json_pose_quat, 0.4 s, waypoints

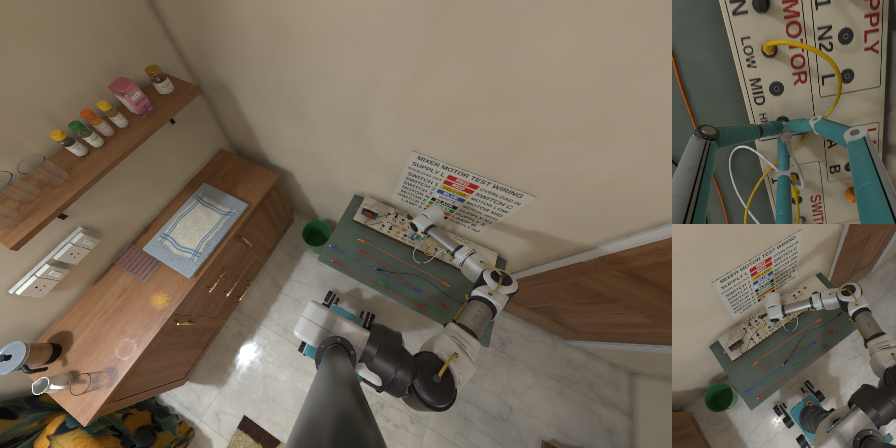R 633 -147 833, 7 -2 -100, 77 -64 6, 5, tips 0 -7 199, 8 5 200, -9 5 199. Base. Camera 32 21 1992, 37 20 -91, 46 -89 0
{"arm": {"position": [0.633, -0.147, 0.833], "rotation": [0.023, 0.904, 0.427, 0.025], "gripper": 0.005, "thumb": [0.000, -0.007, 0.199], "index": [0.008, 0.005, 0.200], "middle": [-0.009, 0.005, 0.199]}, "base": [0.000, 0.000, 0.000]}

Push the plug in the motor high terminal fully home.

{"arm": {"position": [0.633, -0.147, 0.829], "gripper": 0.019, "thumb": [0.000, 0.010, 0.192], "index": [-0.017, -0.010, 0.187], "middle": [0.016, -0.009, 0.187]}}
